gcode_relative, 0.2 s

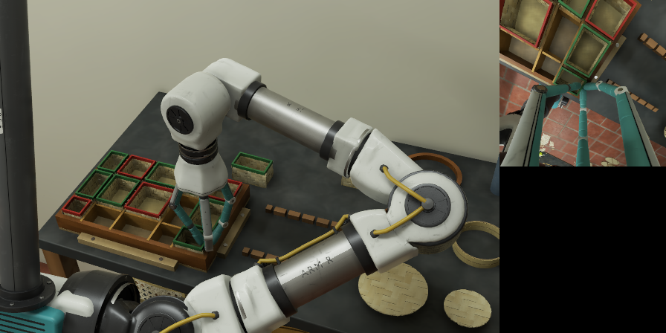R 377 -164 48, 0 2 -100, -9 -100 -2, 4, tips 0 -10 199, 6 5 199, -6 4 199. Base. Camera -355 -498 920, 71 24 -66, 29 -96 -4

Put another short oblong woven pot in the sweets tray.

G91 G1 X0.1 Y-0.2 Z13.0 A0.0 B0.0 C0.0 S10.3
M100 (thumb) 0.0 -4.1 0.1
M100 (index) 3.6 1.2 0.2
M100 (middle) -3.7 1.5 0.1
